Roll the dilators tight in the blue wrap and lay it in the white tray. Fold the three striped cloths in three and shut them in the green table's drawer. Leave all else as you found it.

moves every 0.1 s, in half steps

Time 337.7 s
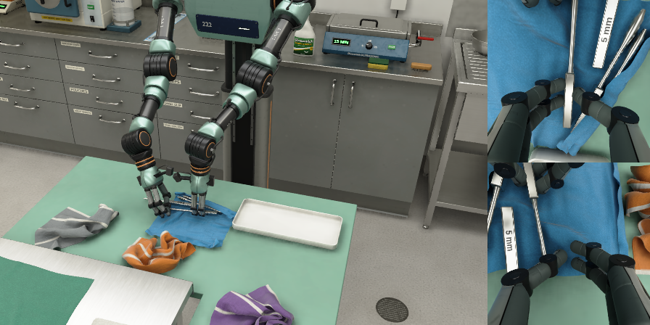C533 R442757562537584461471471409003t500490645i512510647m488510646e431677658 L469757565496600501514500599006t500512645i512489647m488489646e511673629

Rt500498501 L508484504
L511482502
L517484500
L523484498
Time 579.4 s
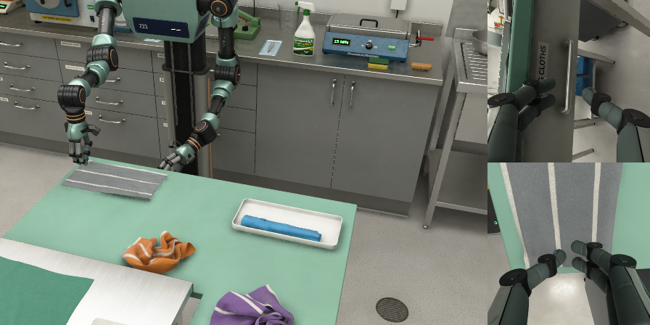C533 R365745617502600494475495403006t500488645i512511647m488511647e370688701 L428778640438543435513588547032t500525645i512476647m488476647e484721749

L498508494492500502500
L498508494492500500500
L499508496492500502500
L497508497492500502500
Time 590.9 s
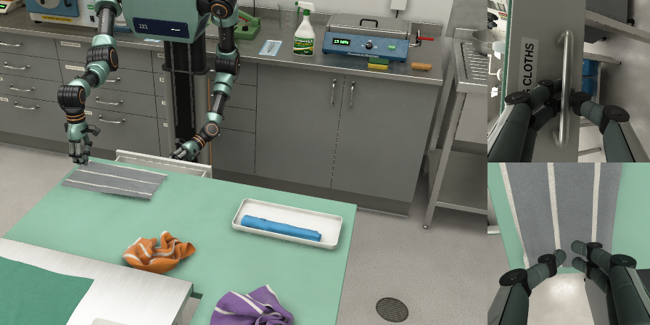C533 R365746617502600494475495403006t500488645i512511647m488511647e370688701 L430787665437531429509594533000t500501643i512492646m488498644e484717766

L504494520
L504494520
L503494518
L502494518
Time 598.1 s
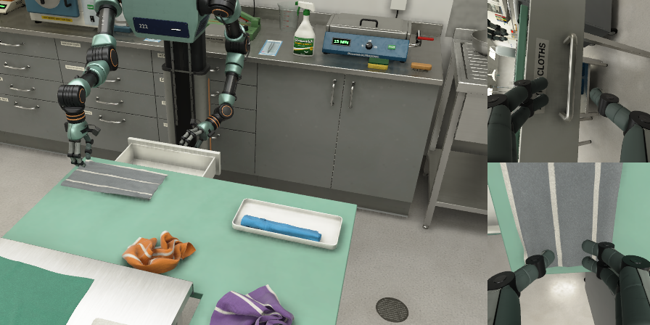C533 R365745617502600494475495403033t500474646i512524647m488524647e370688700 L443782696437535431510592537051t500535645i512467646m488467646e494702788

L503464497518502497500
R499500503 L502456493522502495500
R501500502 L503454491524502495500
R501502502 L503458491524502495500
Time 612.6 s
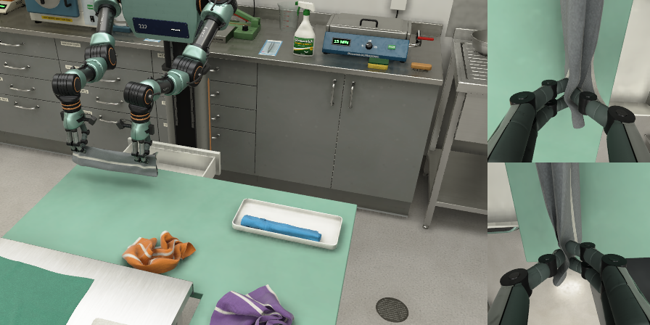C533 R364735619504600499473500404000t500488646i512504647m488505647e369685699 L420735603497600501527500596000t500509645i512496647m488496646e451688677

B485513500
B473523499
B464531499
B458537500
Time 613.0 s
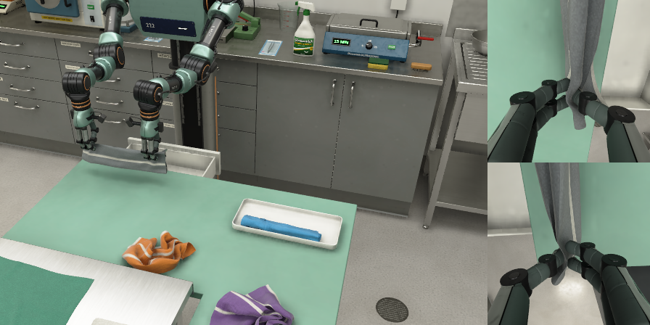C533 R374735626504600500473501404000t500488646i512504647m488505647e380686706 L430735610497600501527499596000t500509645i512496647m488496646e462689684

B457538500
B458537499
B465530499
B475522500
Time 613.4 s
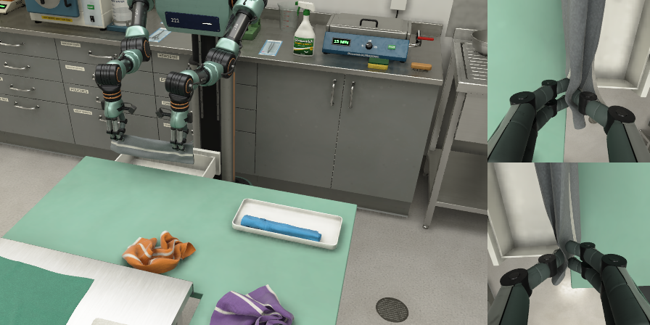C533 R393735638503600499473500404000t500488646i512504647m488505647e399685719 L449735622497600501527500596000t500509645i512496647m488496646e481688696

R494500500500500500500 B488511500
hold
hold
hold
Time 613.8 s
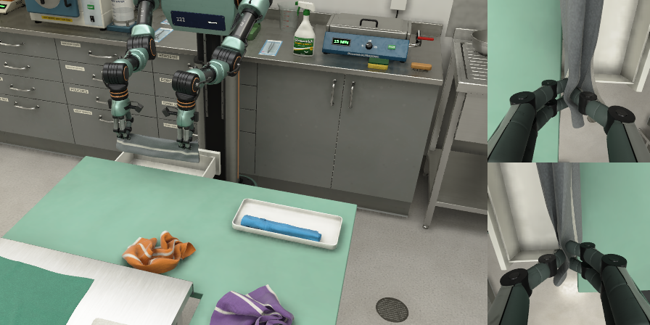C533 R398735642503600499473500404000t500488646i512504647m488505647e402685721 L454735626497600501527500596000t500509645i512496647m488496646e484687698

hold
hold
hold
hold
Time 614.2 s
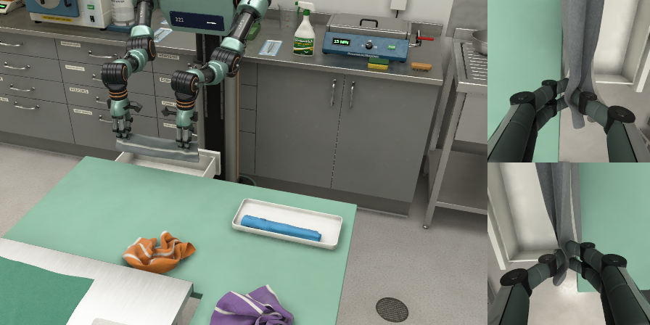C533 R397735641503600499473500404000t500488646i512504647m488505647e402685721 L453735626497600501527500596000t500509645i512496647m488496646e484688699

hold
hold
hold
hold
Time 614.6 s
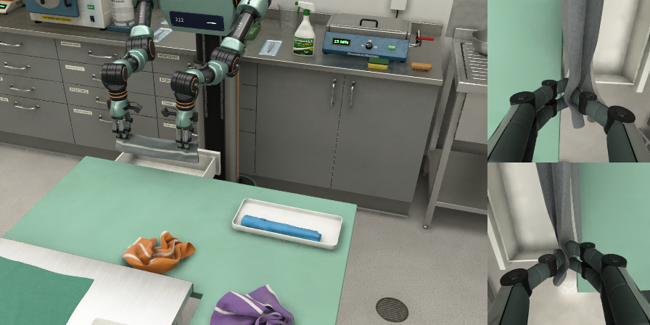C533 R397735641503600500473500404000t500488646i512504647m488505647e402685721 L453735625497600501527500596000t500509645i512496647m488496646e484688699

R501498510 L503498510
R500500515 L500502515
R500506521502500499500 L498506521502500499500
R499508530504500499500 L499508530504500499500
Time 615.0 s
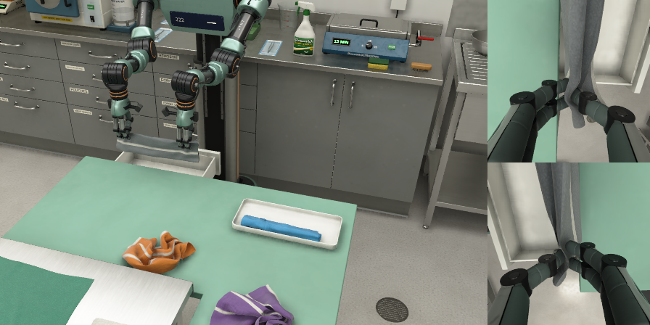C533 R397736644503600500473501404000t500488646i512504647m488505647e403688723 L453736628497600501527499596000t500509645i512496647m488496646e484690700

R500514540504500499500 L500514540506500498500
R500520546506498498500 L500518546506500498500
R501526550506498498500 L502524552506500498500
R498528549506500498500 L501530550506500498500
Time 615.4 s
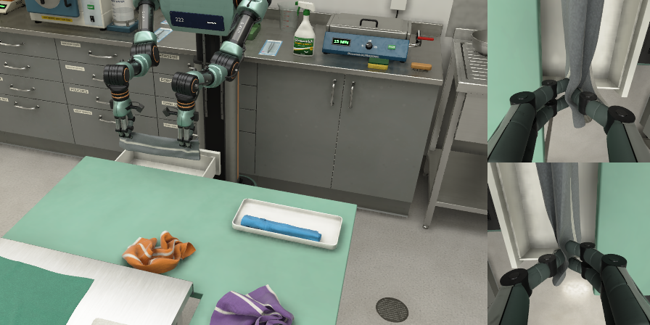C533 R397740652505600503473505404000t500488646i512504647m488505647e405695729 L453740637498600505527495596000t500509645i512496647m488496646e483696707

R500534546508500498500 L500536548508500498500
R500536540508500500500 L501536542508500498500
R501540537508500500500 L503538537506500498500
R504540532506500498500 L504540532506500498500
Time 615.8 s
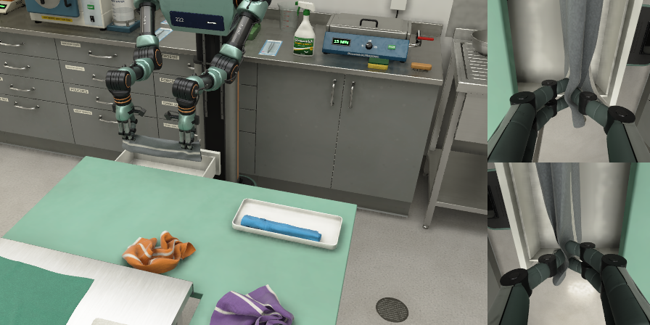C533 R397747660506599508473509404000t500488646i512504647m488505646e406701734 L453747645500600510526491596000t500509645i512496647m488496646e483701713

R503544530506500498500 L503544530506500500500
R502546527506500498500 L502546527506500500500
R501548523506500498500 L503548522506500498500
R502546518506500498500 L503548518506500498500
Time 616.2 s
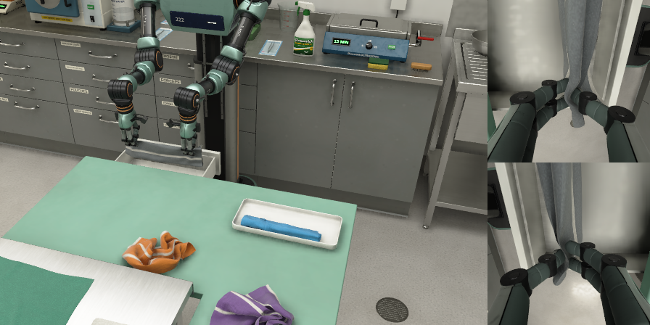C533 R398758666507599513473515405000t500488646i512504647m488505646e405704738 L454758651500599515526486595000t500509645i512496647m488497646e483704716

R502540514 L504540513504500499500
R501532510502500499500 L503530510504500499500
R502520508502500499500 L502520508
R501510504 L501510504
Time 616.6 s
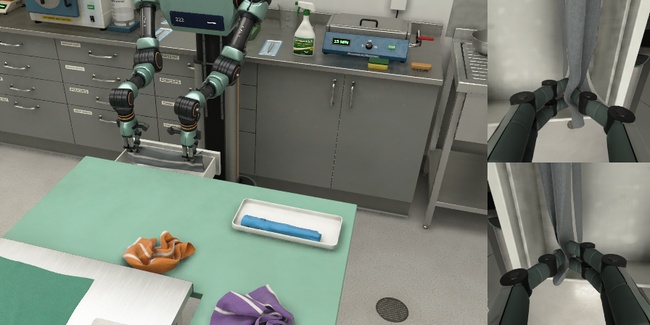C533 R398766669508598516473517405000t500488646i512504647m488505646e405705739 L454765653501598518526483595000t500509645i512496647m488497646e484704716

R501504502 L501506504
L501500502
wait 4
L503498501
R503498501
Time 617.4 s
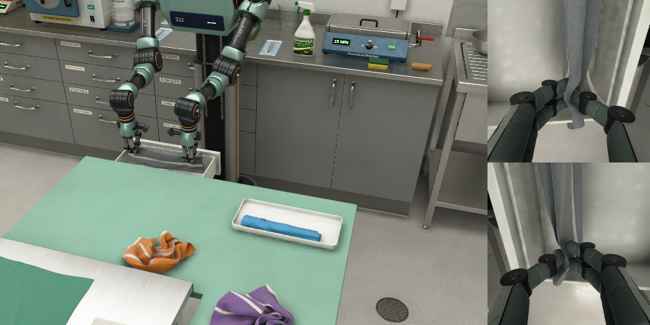C533 R398766669508598516473517405000t500488646i512504647m488505646e405704738 L454766653501598518526483595000t500509645i512496647m488497646e484704716

hold
hold
hold
hold
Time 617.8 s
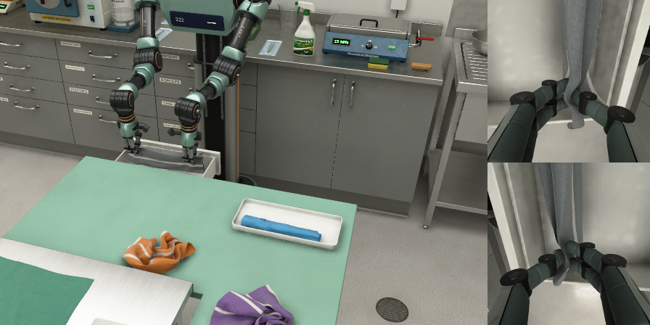C533 R398766668508598516473517405000t500488646i512504647m488505646e405704738 L454766653501598518526483595000t500509645i512496647m488497646e484704716

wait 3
R499500504 L501500502
R500504506 L501502504
R500508508 L502508508
R501514510502498499500 L504514511502500499500
